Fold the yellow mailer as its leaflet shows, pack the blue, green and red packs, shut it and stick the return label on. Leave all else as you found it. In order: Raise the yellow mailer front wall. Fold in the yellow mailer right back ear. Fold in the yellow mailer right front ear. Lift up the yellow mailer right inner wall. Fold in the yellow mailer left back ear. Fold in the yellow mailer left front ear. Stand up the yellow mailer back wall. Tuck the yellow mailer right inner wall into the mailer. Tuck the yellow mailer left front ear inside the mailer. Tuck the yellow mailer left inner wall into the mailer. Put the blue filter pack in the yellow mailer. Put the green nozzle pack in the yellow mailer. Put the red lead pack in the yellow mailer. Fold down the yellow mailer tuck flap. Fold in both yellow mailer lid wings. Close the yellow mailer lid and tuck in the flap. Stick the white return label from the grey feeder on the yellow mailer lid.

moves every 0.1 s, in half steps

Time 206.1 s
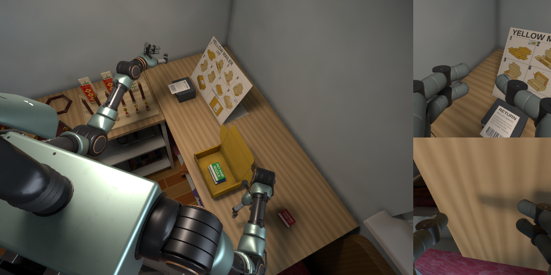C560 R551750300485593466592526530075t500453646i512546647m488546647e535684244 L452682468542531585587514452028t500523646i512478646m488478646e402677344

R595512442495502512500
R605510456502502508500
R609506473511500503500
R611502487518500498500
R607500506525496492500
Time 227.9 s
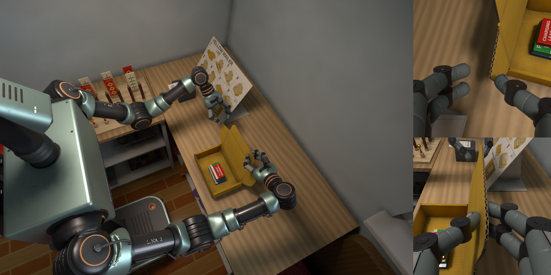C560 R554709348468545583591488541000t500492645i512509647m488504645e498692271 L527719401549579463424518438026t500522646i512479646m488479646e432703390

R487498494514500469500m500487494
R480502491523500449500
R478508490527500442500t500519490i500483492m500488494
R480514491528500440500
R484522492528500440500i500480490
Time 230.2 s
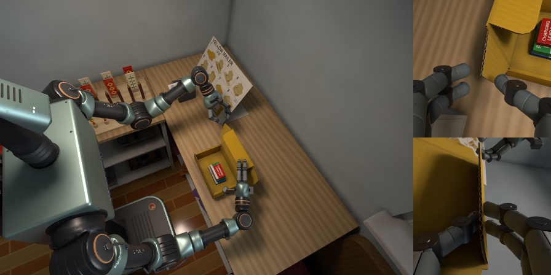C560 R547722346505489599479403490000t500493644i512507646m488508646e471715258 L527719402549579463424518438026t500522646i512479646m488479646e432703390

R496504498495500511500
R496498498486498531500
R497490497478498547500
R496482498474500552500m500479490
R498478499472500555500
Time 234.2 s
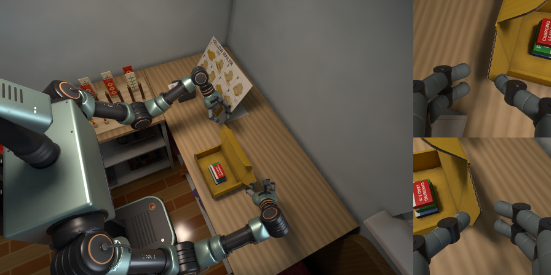C560 R562720322503567574599487508025t500478645i512521647m488521647e489705252 L528719401549579463424518438026t500522646i512479646m488479646e432703390

R504498502498496499500 L500514487500498500500
R506500507498494499500 L503528475
R497512516 L504528473499498502500
R485524524 L502520481500496500500
R479528528 L501516483
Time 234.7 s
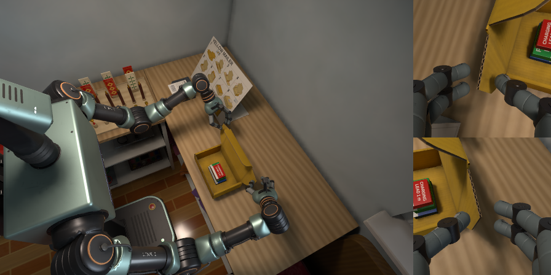C560 R562723325501568573599487511025t500478645i512521647m488521647e489705255 L529725397549579464425518436026t500522646i512479646m488479646e432706386

R479524528t500504500i500495500m500495500 L500514487500498500500t500495500i500504500m500504500
R486516516 L498508490m500505500
R494506504t500505500i500494500m500494500 Lt500494500i500504500
Rt500505500i500494500m500494500 Lt500494500i500504500m500505500
Rt500505500i500494500m500494500 Lt500494500i500504500m500505500
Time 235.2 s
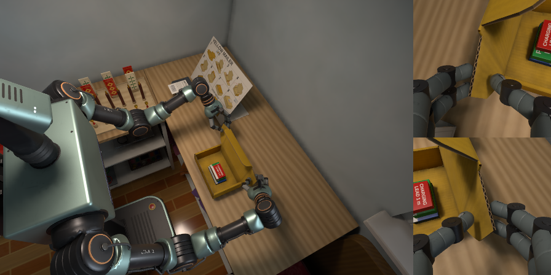C560 R559727329501568573598486511016t500483645i512516647m488516647e486707258 L529727395550579465426518435017t500517646i512483646m488483646e431707383

Rt500505500i500494500m500494500 Lt500494500i500504500m500505500
Rt500505500i500494500m500494500 Lt500494500i500505500m500505500
Rt500505500i500494499m500494499 Lt500494500i500505500m500505500
Rt500505500i500494499m500494499 Lt500494500i500505500m500505500
Rt500502499i500498499m500498499 Lt500500499i500505500m500501500
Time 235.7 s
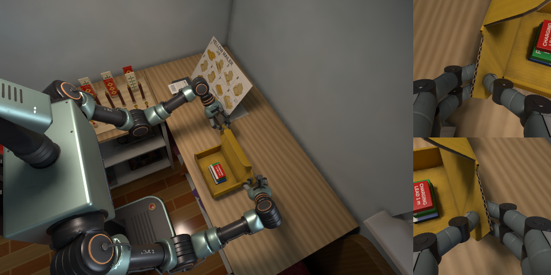C560 R559727329501568573598486511001t500489646i512508647m488508647e486707258 L529727395550579465426518435002t500509646i512490647m488489647e431707383

Rt500507496i500494497m500494497 Lt500497499i500501500m500502499
Rt500513493i500490495m500490495 Lt500492496i500504498m500506497
Rt500514493i500489495m500489495 Lt500486494i500508496m500510496
L498498499t500483492i500511495m500512495
R496496498500502500500 L496498498499498502500t500485492m500512495
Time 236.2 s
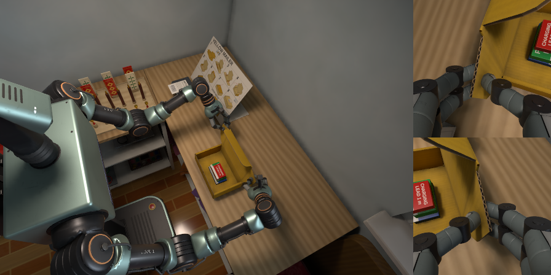C560 R559727329501568573599487511000t500491645i512507646m488506646e486707258 L529727394550579465426517435000t500507645i512491646m488490647e431707383

R486494496496514505500 L490496493498484510500i500511495
R476494495493528510500 L482494487496470518500m500513495
R468494494491534514500 L478492481495464520500t500486493
R468494494492534516500 L477492478494462522500
R470494499496534518500 L481496478488460521500
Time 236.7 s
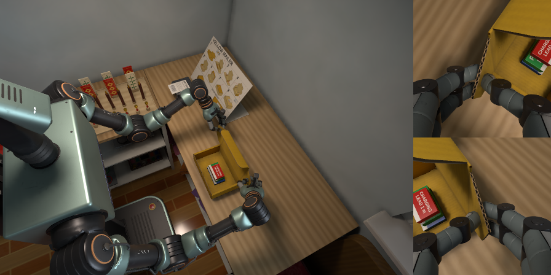C560 R553726327512573567599497485000t500491644i512505646m488508647e479711258 L524726391544586475446503416000t500506645i512492645m488489647e432708377

R472498505502538521500 L487498476481458518500
R470498508503538521500i500492496m500487494 L489498475477458516500i500508496m500515493
R469498510506536520500 L488498473478458514500
R472500513511536520500 L490502473475458511500
R475502515515536520500 L495504473471456506500i500509497m500512495
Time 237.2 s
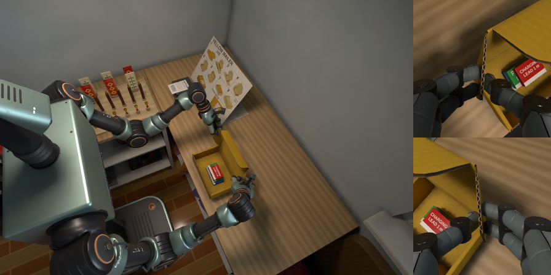C560 R548726328521573565588514456000t500491644i512506645m488507646e469716260 L521726387542587475479483404000t500506645i512492645m488491646e431710372

R476502518517538521500 L496506474467454505500
R478504519518538519500m500490496 L497508477467456505500
R482506520519536515500 L501510478469458501500
R486508520520532514500 L505510480469460495500
R486508520521532512500 L505512480470460493500
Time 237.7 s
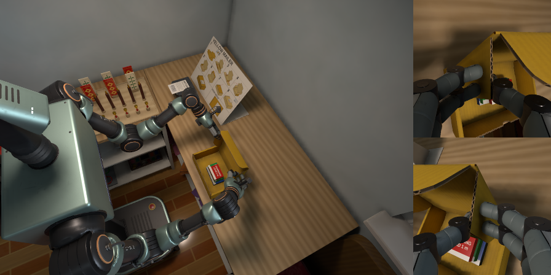C560 R543726332534565567563537432000t500489645i512505645m488507645e457719263 L521726381555579471521454414000t500509647i512493645m488492645e425714368

R486512520522530510500t500515493i500493498m500491497 L503514479474462490500t500483491i500507498m500510496
R479518512522518501500 L490520478484478482500
R469522501518506489500 L478524477500494471500
R463524494516498483500t500515492m500486495 L471526478509500467500
R461528493516496483500m500484494 L469530477509502467500
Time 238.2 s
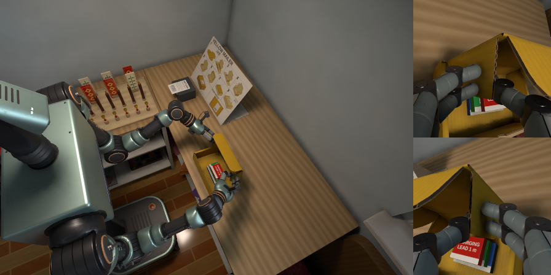C560 R537729331548551572558542431002t500489645i512507646m488511647e440722262 L516729377574564480522448417003t500510647i512491646m488489646e409720358

R466532493515494481500 L470534480510506465500
R468540494516492479500 L472542480513508462500
R469542495515490481500 L473544481513508462500
R470544493515490481500 L475546482513508462500
R475544493514490478500 L478546486515508463500
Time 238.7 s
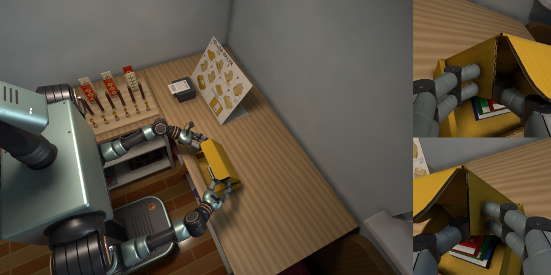C560 R530736328553532578569537438004t500489645i512508646m488511648e426721251 L509736374590541484504457410003t500510646i512489646m488488646e386721348

R478546494513490477500 L480550486517510464500
R481546493510490478500 L483550490516510465500
R485542495509490480500 L486546491514508469500
R488536497509490484500t500515493i500489496m500482492 L488542492512508475500
R494522499 L494528495507506485500
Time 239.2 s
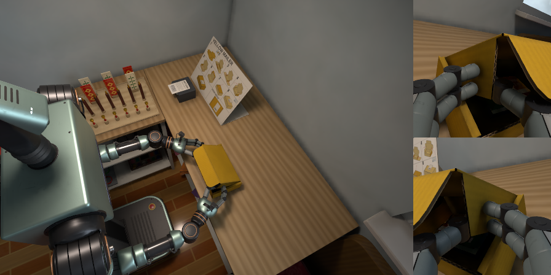C560 R525747326554513583579525444004t500489645i512509647m488512648e423721246 L504746372598514485489474404003t500509646i512489646m488488647e377720348

R497510501503494499500
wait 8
Rm500481491
hold
hold
hold
hold
hold
hold
hold
R498500504500494504500 L502504496497506503500
R502490505496492509500 L504494500496508509500
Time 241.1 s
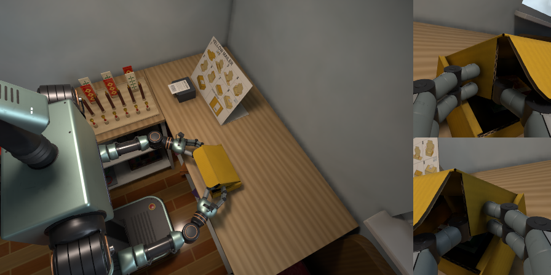C560 R525747326554513583580524445004t500489645i512509647m488512648e423721245 L504746372598514485489475404003t500509646i512489646m488488647e376720349

R507480503491490511500 L508482502496512518500
R509474504488488512500 L511476505495512524500
R511472505488488512500 L510476507495512524500
R509470504488488512500 L509474504495512524500
R507474503488488512500t500511495i500492498m500486495 L507474503496512522500t500486493i500508497m500511496
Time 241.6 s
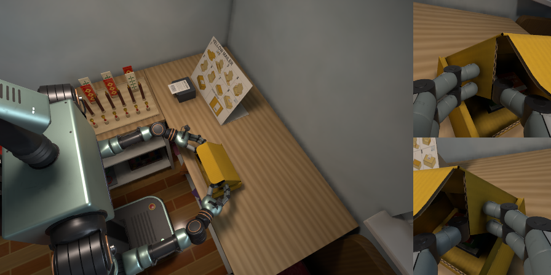C560 R528740326547528584581525446004t500489645i512509647m488511647e427721244 L506740374591534478489471405003t500509646i512489646m488488647e380721353

R505482503t500504498i500497499m500495498 L504482502496510514500t500495498i500503499m500504499
R501492503t500499500i500501500m500501500 Lt500501500i500499500m500499500
Rt500498500i500502500m500503500 Lt500502500i500498500m500498500
Rt500497500i500504500m500504500 L499498497t500504500i500497500m500497500
R497498501500498500500t500496500i500504500m500504500 Lt500504500i500496500m500496500
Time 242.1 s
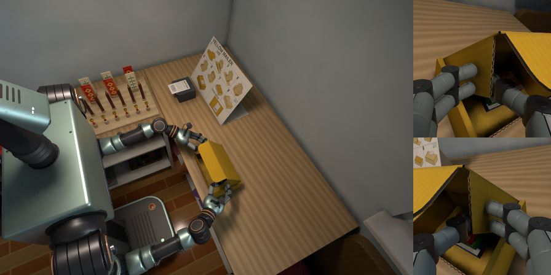C560 R528739326544531584581527448010t500487646i512512648m488515648e430722243 L507739374589538475487469406008t500511646i512486646m488485647e382722356

Rt500491500i500511499m500509499 Lt500512499i500489500m500489500
Ri500511499 L500500500500500500500t500510499i500489500m500489499
Ri500507499m500505499 Lt500507499i500493500m500490499
Ri500502500m500501500 Li500500501m500499500
R496498498i500499500m500499500 L496496498i500503500m500504500
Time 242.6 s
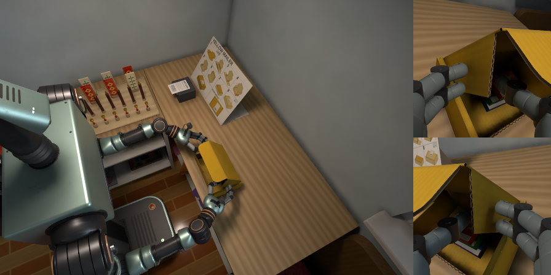C560 R528739326543531585581527448027t500478646i512522646m488522647e431722243 L507739374589538475487469406030t500522645i512476647m488474646e382722356

R484492492 L484488492
R469484486 L471482487
R462480482 L464478483
R467482480 L464478488
R488488464 L466486515
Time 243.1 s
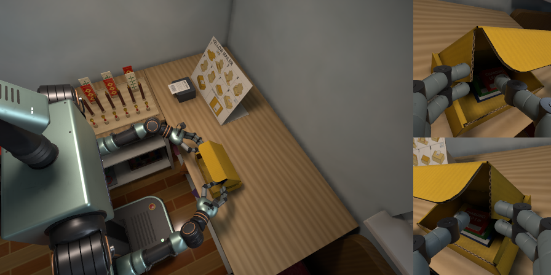C560 R521735322543531585581527448026t500478646i512521646m488522647e424720239 L499735371589537475487469406026t500522645i512479647m488479646e376721354

R512494446 L468494545
R525498437 L468496560
R523498440 L470496556
R513498462 L478496534
L491498511
